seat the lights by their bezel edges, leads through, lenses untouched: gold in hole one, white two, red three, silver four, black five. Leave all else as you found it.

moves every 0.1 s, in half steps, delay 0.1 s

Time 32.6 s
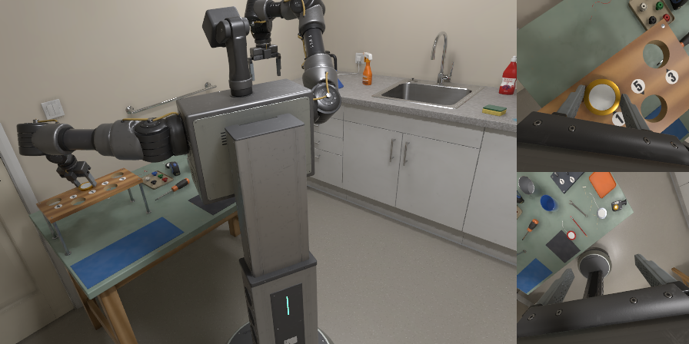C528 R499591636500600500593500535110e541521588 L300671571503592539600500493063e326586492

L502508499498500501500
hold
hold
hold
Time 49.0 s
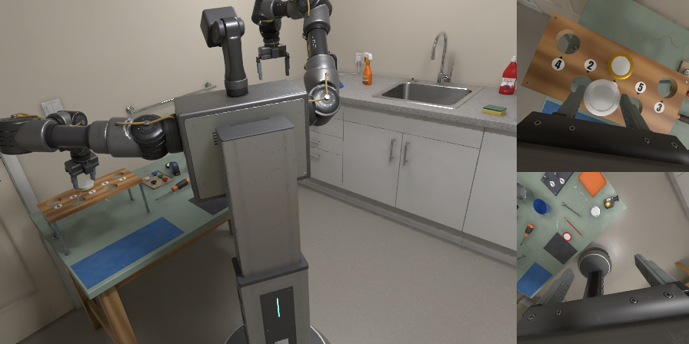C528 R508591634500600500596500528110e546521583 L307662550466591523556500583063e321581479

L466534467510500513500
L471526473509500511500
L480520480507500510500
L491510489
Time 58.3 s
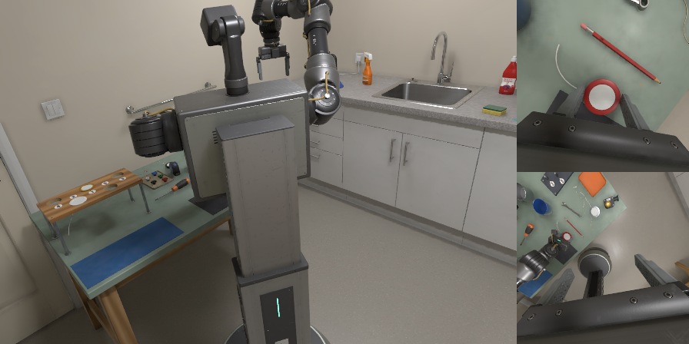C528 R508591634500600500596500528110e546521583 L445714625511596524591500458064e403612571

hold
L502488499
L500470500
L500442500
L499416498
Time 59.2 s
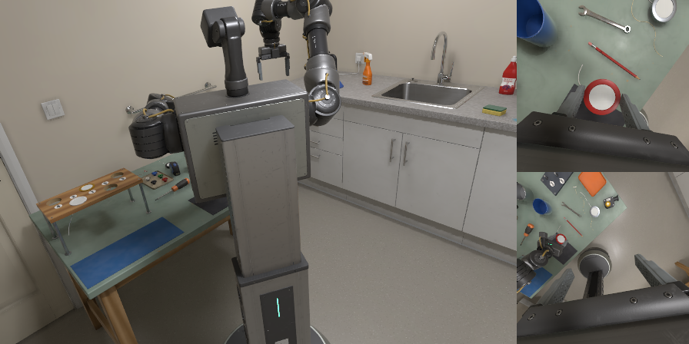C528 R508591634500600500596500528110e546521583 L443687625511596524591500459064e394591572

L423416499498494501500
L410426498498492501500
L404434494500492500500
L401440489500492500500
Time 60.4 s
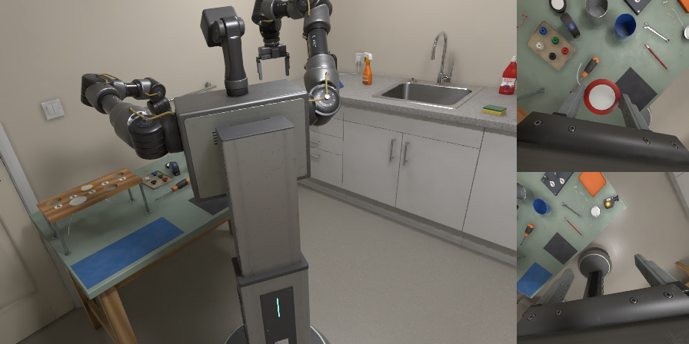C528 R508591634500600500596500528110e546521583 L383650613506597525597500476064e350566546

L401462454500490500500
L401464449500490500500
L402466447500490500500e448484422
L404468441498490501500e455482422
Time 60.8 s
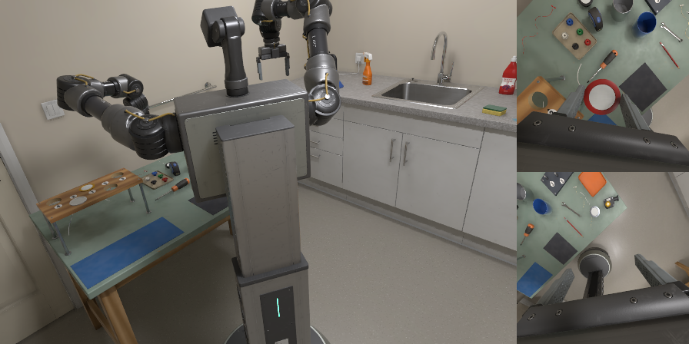C528 R508591634500600500596500528110e546521583 L365644603505596526598500482064e339563530

L407472438500490500500
L409476433500490500500
L416486432498490501500
L426496436498490501500
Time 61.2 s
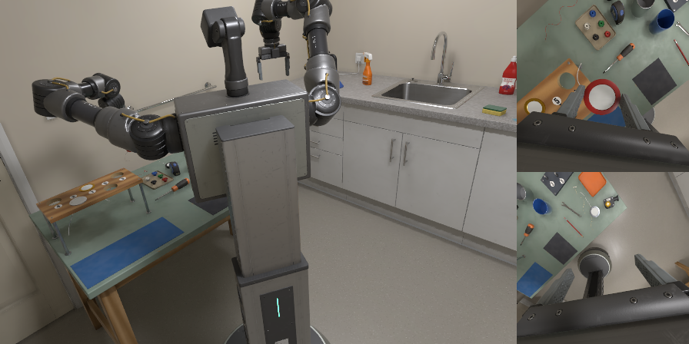C528 R508591634500600500596500528110e546521583 L347639590503596526599500489064e330563514

L445506450
L468514468500496500500
L487514486
L496510495
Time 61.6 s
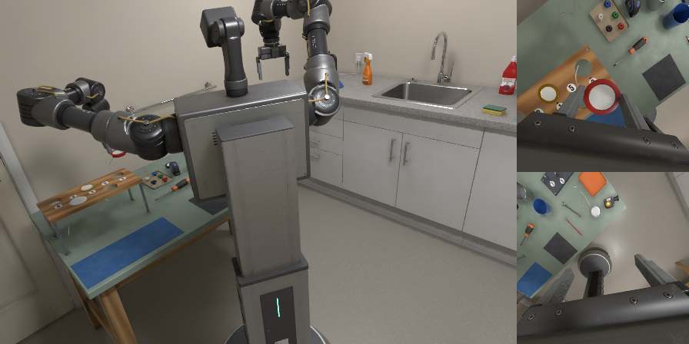C528 R508591634500600500596500528110e546521583 L339641583502597526600499493064e327566505

L498504501
hold
hold
hold
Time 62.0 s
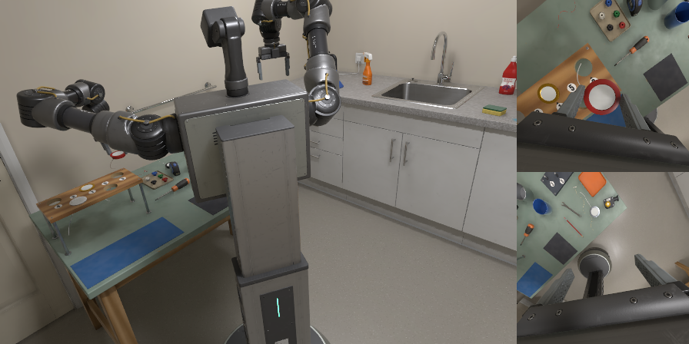C528 R508591634500600500596500528110e546521583 L339642583502597526600500493064e327566505

hold
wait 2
L501518497
L500538496498498501500
L500554496
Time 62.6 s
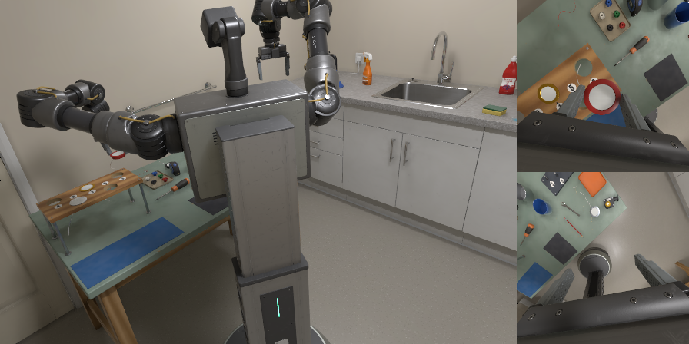C528 R508591634500600500596500528110e546521583 L339644582502597526600500493064e326568506

L499554503e499516507
L499548513
L499538529
L498532540
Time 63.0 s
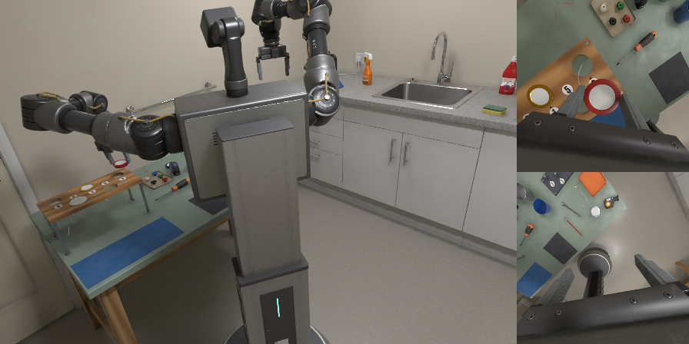C528 R508591634500600500596500528110e546522583 L339655585502597525600500494064e327571510

L489532544503500501500
L477534538
L465536529504500500500
L455534522513500499500
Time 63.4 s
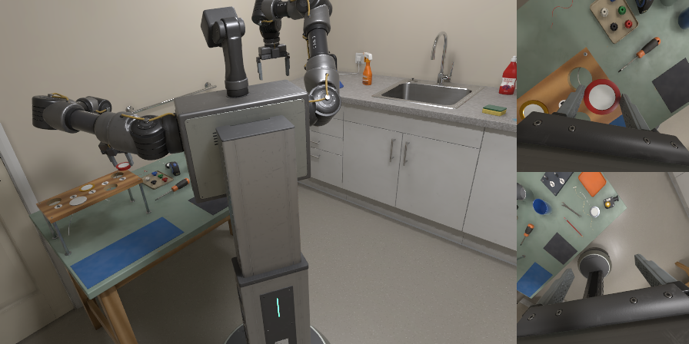C528 R508591635500600500596500528110e546522583 L334662593502597526600500493064e329575516

L448532516519500498500
L452524510520500500500
L464516507515500500500
L480510504
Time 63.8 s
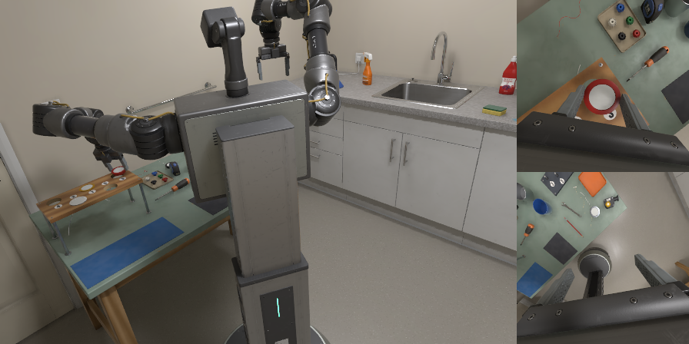C528 R508591634500600500596500528110e546522583 L326668595502593536600500493064e326580512

L493504503504500500500
L498502501
hold
hold
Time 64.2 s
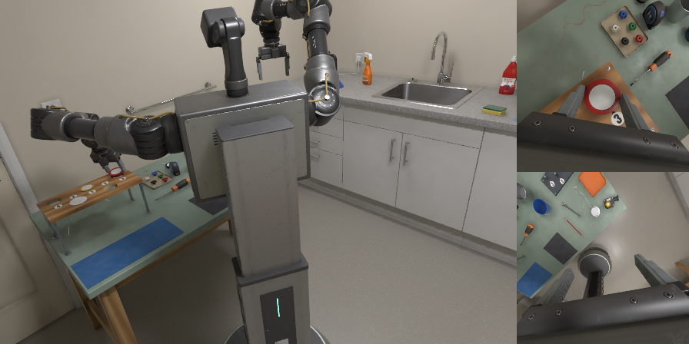C528 R508591635500600500596500528110e546522583 L324669596502592539600500493064e326581511

hold
hold
hold
hold
L500500500
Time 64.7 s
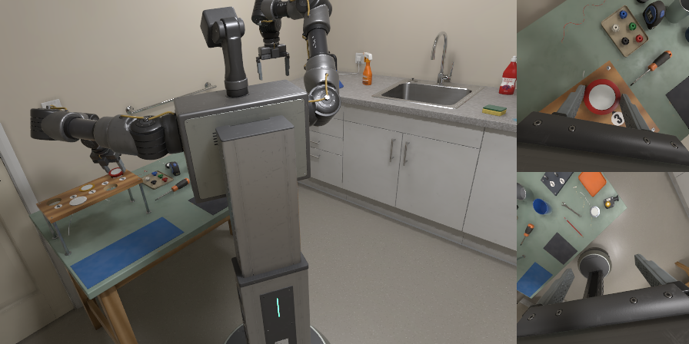C528 R508591634500600500596500528110e546522583 L324669596502592539600500493064e326581511

L500502500
L500506500501500497500
L499506498
L499504494
L500502491498500501500
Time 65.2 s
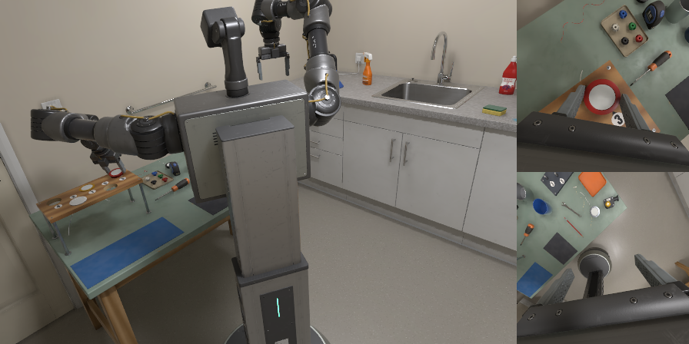C528 R508591634500600500596500528110e546522583 L324670595503592539600499493064e326582511

L500502491492500501500
L500502496486500502500
L498502496481500502500
L499504498481500502500
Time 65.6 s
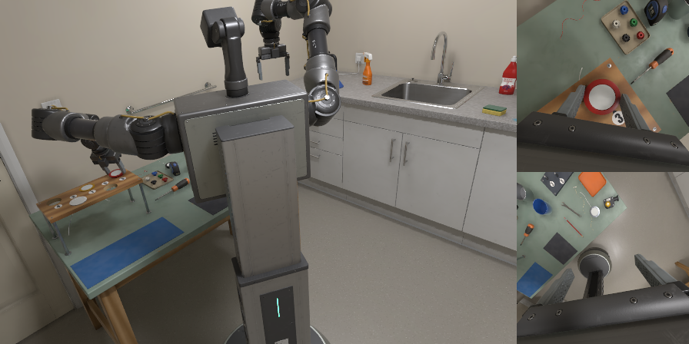C528 R508591635500600500596500527110e546522583 L324670595503594533600500493064e328581515

L499506498486500502500
L499508498
L499510498
L499508498
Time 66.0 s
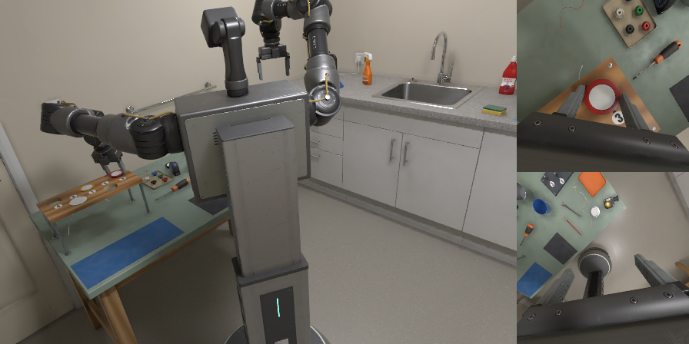C528 R508591634500600500596500528110e546522583 L324672595502597526600500493064e330581520

L499504498
hold
hold
L499502498500500500512
hold
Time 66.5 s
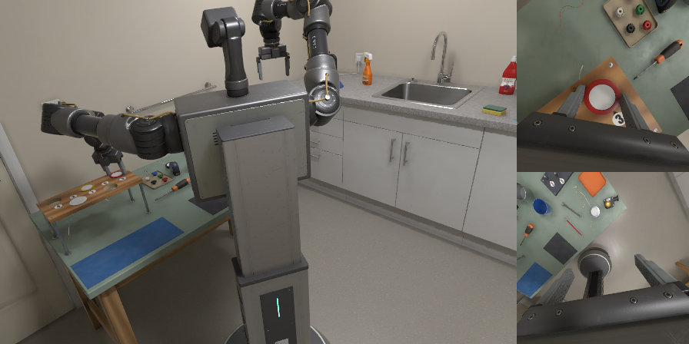C528 R508591634500600500596500528110e546522583 L324672595502597526600500493064e330581520

hold
hold
L497500499
L497486499
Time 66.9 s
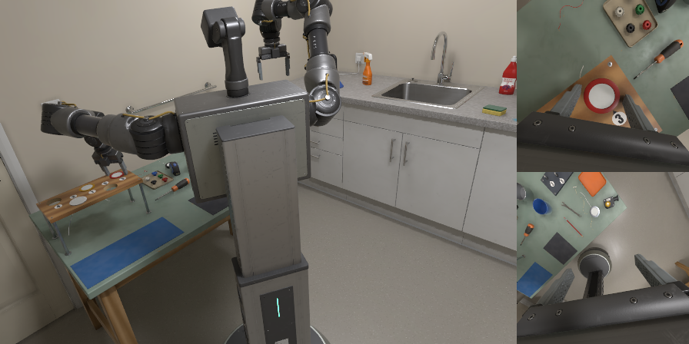C528 R508591634500600500596500528110e546522583 L324672595502597526600500493075e330581520

L498464501
L501432502
L503406501e503448492
L503388501e506434489
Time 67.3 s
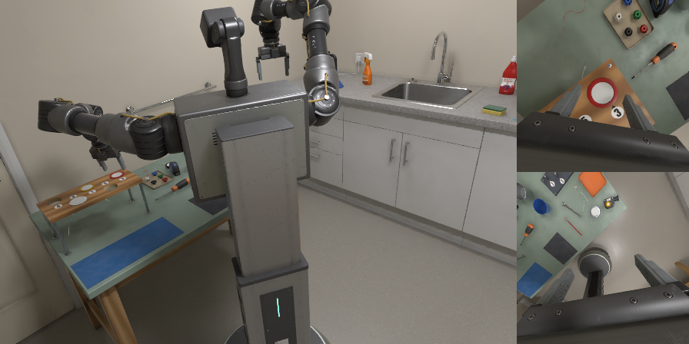C528 R508591634500600500596500528110e546522583 L324660595502596526600500493076e330575518

L503384501498500501505e510436493
L529408507496500500500
L568440516494502501508
L599480522492506501500
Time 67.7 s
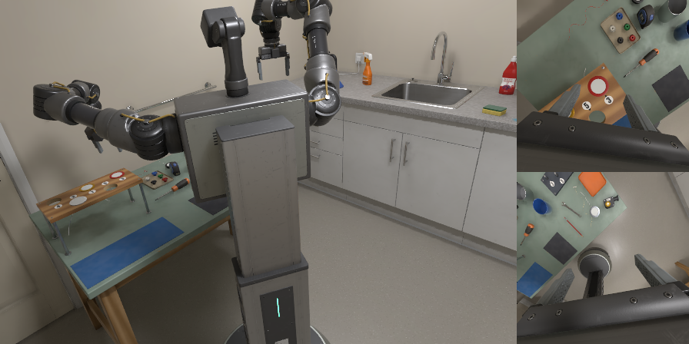C528 R508591634500600500596500528110e546521583 L330642596502597524600500493084e332564519

L612508525492506501500
L613530523491506500500
L612540521491506500500
L607546519491506500500e541506563
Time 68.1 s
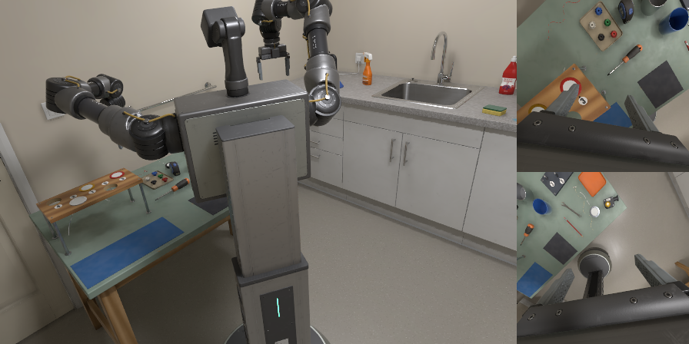C528 R508591634500600500596500527110e546521583 L352646601502598518599500489084e338564530

L607550519492508501500e548510569
L606552517492506501500
L606554517492506501500
L605554520492506501500
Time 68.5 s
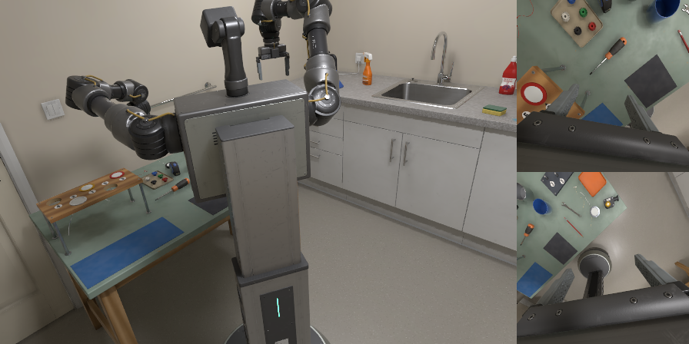C528 R508591634500600500596500528110e546521583 L373657605502599512599500484084e348568544

L603556520492506501500
L602558519492506501500
L602558519492506501500
L600556519492506501500
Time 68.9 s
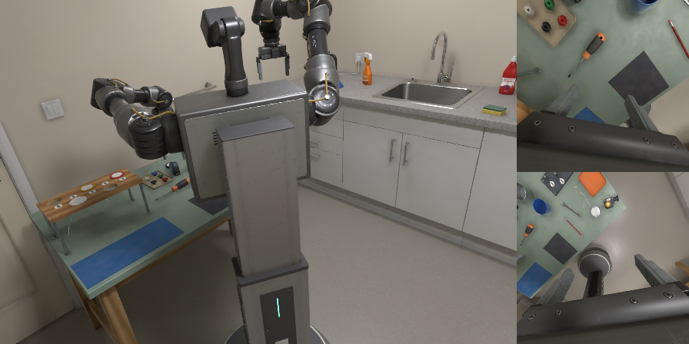C528 R508591634500600500596500528110e546521583 L396670610501600505598500479084e363575558

L600556519494506501500
L596554519494506501500
L588550516494506501500
L567538512496504502500
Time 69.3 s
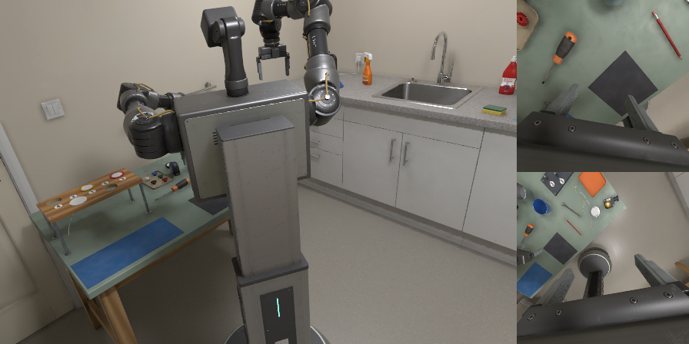C528 R508591634500600500596500528110e546521583 L413679613500600501597500476084e380584568

L545526509498504501500
L522514506
L507504501
hold
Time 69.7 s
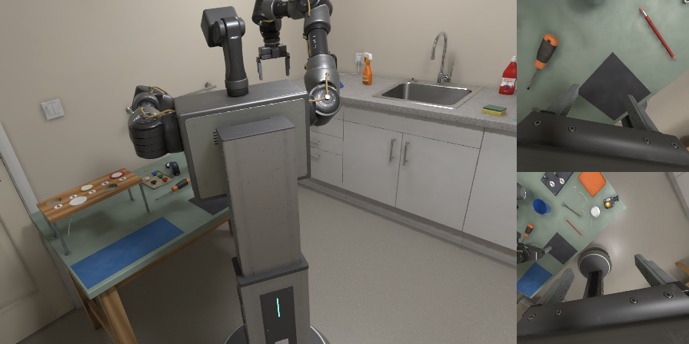C528 R508591634500600500596500528110e546521583 L419683615500600500597500474084e387587570

hold
hold
B501500498
B505500490
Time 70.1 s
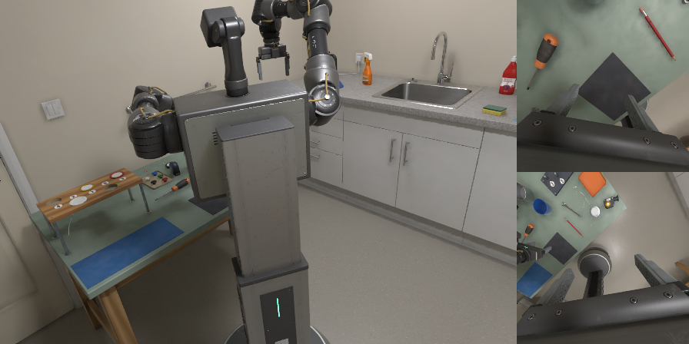C528 R508591634500600500596500527110e546521583 L419683615500600500597500474084e387587571

B512500476
R503502503 L503500503 B519499461
L505502507 B526499449
B531498440
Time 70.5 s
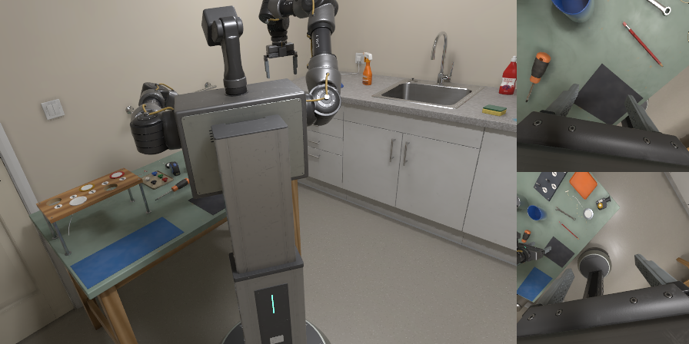C528 R522591638500600500599500517110e555521583 L432683628500600500593500464084e395587587

R506502504 L503502503 B535498432
B537498428
B537498427
B536498428
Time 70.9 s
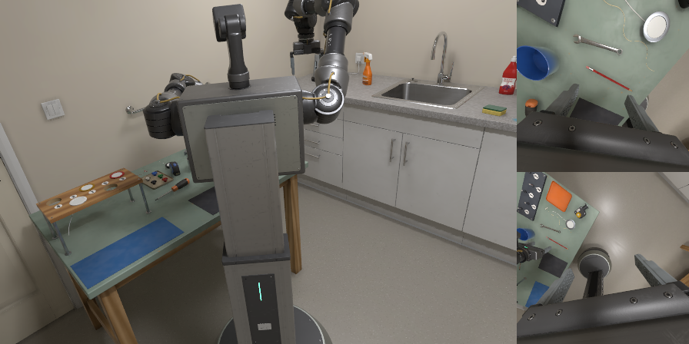C528 R552591642500600500600500496110e572521581 L461683651500600500584500446084e417587618

B534498433
B529498442
B522499456
B516499470
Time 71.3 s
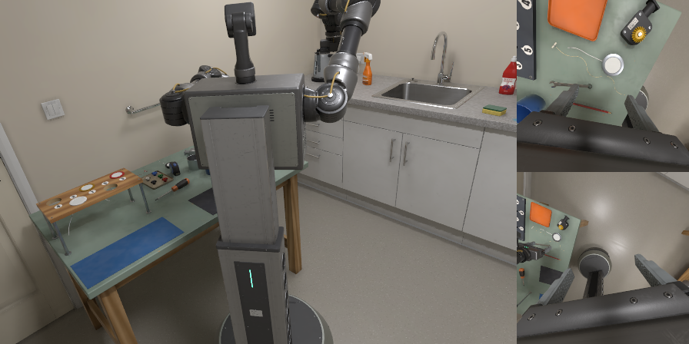C528 R577592640499600500598500479110e586521576 L490683664500600500573500432084e439587640

R491494495 L494496496 B509500485
R488496499 L492496497
L493498499
hold
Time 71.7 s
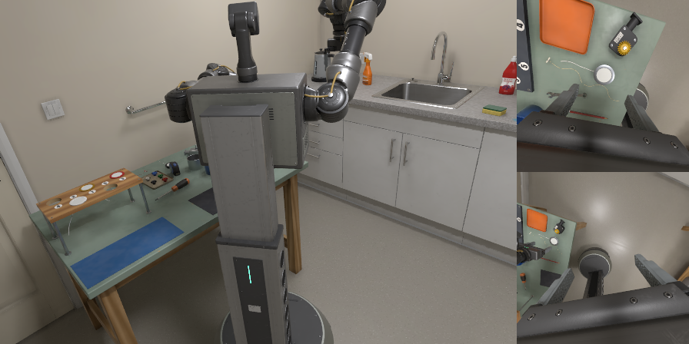C528 R579591639500600500597500477110e587522576 L493683666500600500571500430084e443587644

hold
hold
L502520499
L501544497
